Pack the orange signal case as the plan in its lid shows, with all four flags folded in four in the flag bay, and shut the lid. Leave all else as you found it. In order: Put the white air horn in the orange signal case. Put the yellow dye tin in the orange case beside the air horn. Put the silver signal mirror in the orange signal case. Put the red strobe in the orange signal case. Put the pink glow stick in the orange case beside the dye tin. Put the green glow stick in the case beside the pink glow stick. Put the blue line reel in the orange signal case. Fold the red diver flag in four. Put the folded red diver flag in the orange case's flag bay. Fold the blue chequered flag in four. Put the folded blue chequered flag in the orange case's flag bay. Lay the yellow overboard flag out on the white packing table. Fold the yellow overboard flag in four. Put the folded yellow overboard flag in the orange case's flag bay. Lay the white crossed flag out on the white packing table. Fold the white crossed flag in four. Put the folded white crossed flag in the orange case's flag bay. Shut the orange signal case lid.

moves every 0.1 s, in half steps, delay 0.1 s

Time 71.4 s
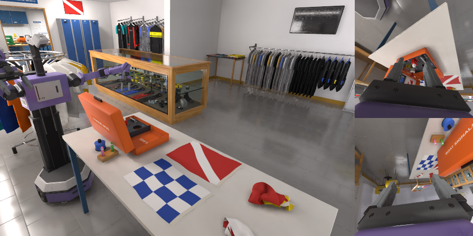C524 R307574498564571471542500591094e200555557 L385629694502588453600500504052e315603755

R502500502 B501500585
L498500502 B501500588
B501500589
R500498502500498500500 B501500590
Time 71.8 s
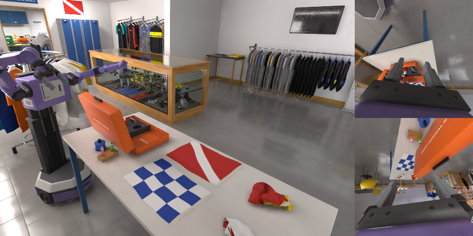C524 R345574525569571487519500598094e226555557 L373629733513588455596500528052e291604776

B502500590
B502500589
B501500586
R499500497 B501500583
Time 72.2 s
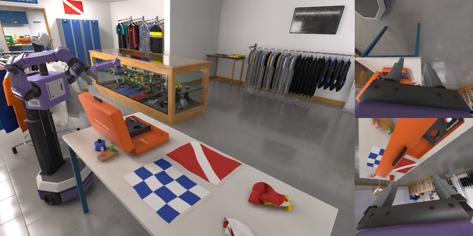C524 R376574562570571505493500600094e253555563 L351629770524588459586500551052e261604792

B501500579
B501500575
L501500498 B501500569
B501500563
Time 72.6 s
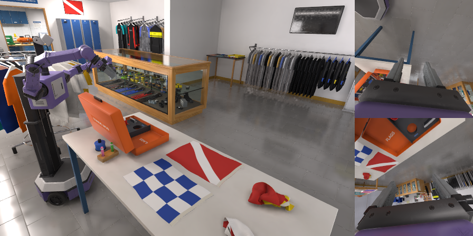C524 R394573599567571520472500596094e275555573 L325629797532588465573500568052e232604798

R499500497 B501500556
L501498498 B501500548
R498500496 L501498498 B501500540
L503498497 B500500531
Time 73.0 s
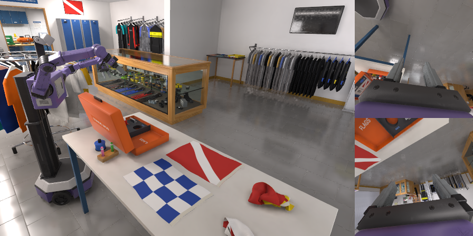C524 R403573626564571530458500591094e289555584 L304629812537588471562500579052e210604799

B500500523
R498500496 B500500513
R500500494500502500500 L503500497 B502500506
B510500501
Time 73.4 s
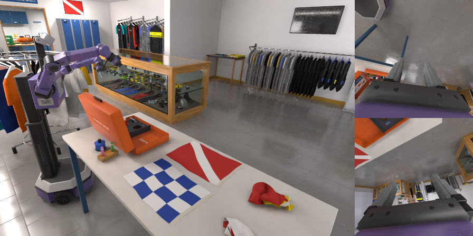C524 R404573637562571534452500588094e294555589 L296629817539588473557500582052e201603799

B525500500
R507504501500500500500 B540500500
B553500501
B561500501
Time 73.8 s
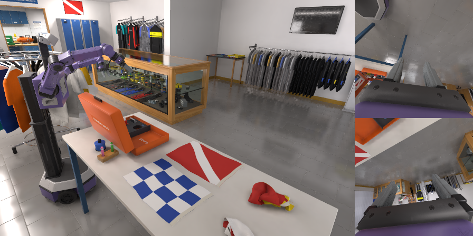C524 R414573639563571533453500588094e302555592 L305629820539588473557500582052e209603801

L504502501 B564500501
B562500501
R494496497 B556500501
B546500501
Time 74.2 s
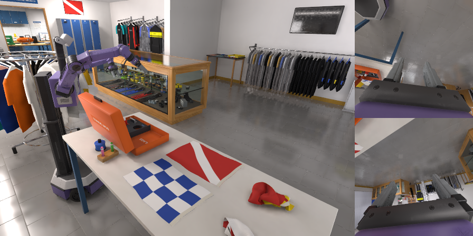C524 R439574648562571533453500588094e326555600 L330629828539588473557500582052e232603809

B531500501
B516500501
B505500496
B503500487
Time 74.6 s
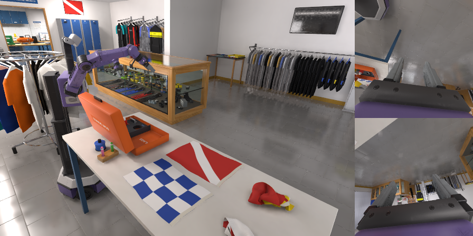C524 R451574653562571534452500588094e339555604 L341630832538588473557501582052e245603813

B505500474
R506504497 L507500499 B509500463
R511508497 B512500452
L508502497 B515499443
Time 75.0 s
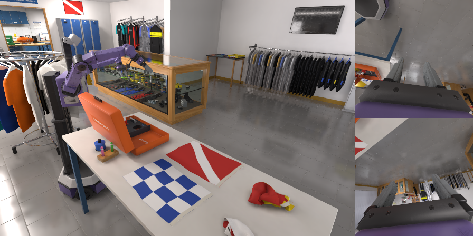C524 R449573639565571529459500591094e337555600 L354629826537588470563500578052e255603815

B517499434
R496498495 B519499428
R498500496 B521499423
L504500498 B522498418
